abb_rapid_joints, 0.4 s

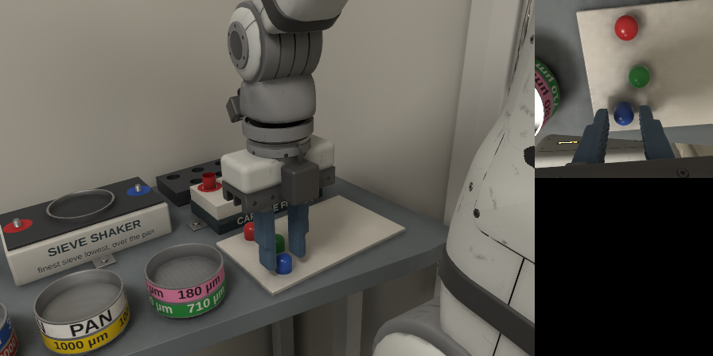R joints 4 -13 144 0 49 -6, 310 -16 31, 0 1 -100, 3 -100 -1, 29. Torso joints 323. Camera -38 210 305, 78 -47 -41, -54 -84 -5
MoveAbsJ [4.0,-12.6,144.2,0.5,48.5,-5.9], vmax, fine, tool0;
g_MoveTo 29.0;
Set_torso [322.9];

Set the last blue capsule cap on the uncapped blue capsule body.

MoveAbsJ [4.0,-11.4,145.3,0.5,46.3,-5.8], vmax, fine, tool0;
